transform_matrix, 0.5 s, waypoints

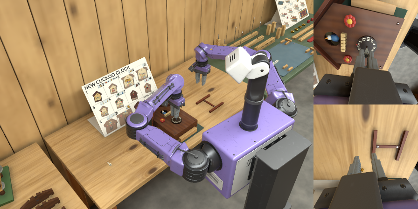R 628 -276 966, -1 0 -100, -95 -31 0, 29. L 493 16 964, 0 0 -100, -99 -12 0, 11. Base. Camera -460 726 2031, 65 -41 -64, -57 -82 -5
right matrix: 0.314 -0.949 -0.007 0.628 -0.949 -0.314 0.005 -0.276 -0.006 0.005 -1.000 0.966; gripper: 0.029
left matrix: 0.122 -0.992 -0.001 0.493 -0.992 -0.122 0.001 0.016 -0.001 0.001 -1.000 0.964; gripper: 0.011
base: 0.000 0.000 0.000

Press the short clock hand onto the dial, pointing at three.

right matrix: 0.299 -0.954 -0.006 0.628 -0.954 -0.299 0.001 -0.275 -0.003 0.005 -1.000 0.967
left matrix: 0.121 -0.993 0.003 0.492 -0.993 -0.121 0.009 0.009 -0.008 -0.004 -1.000 0.959; gripper: 0.000
